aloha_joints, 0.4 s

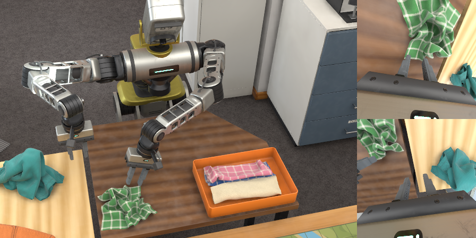R joints 135 60 -119 87 -70 102 -157, 437 -377 951, 0 0 -100, 1 -100 0, 35. L joints 100 -18 -98 45 -71 66 -121, 503 -208 841, 13 -37 -92, -5 -93 36, 31. Torso joints 234. Base. Camera 1632 -407 2164, -71 22 -67, 28 96 2
[1.749, -0.306, -1.716, 0.789, -1.241, 1.157, -2.105, 0.28, 2.352, 1.052, -2.083, 1.524, -1.216, 1.773, -2.738, 0.32, 0.234, 0.000, 0.000, 0.000]

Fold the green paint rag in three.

[1.709, -0.318, -1.734, 0.770, -1.259, 1.126, -2.117, 0.28, 2.351, 1.063, -2.085, 1.531, -1.222, 1.771, -2.740, 0.32, 0.234, 0.000, 0.000, 0.000]
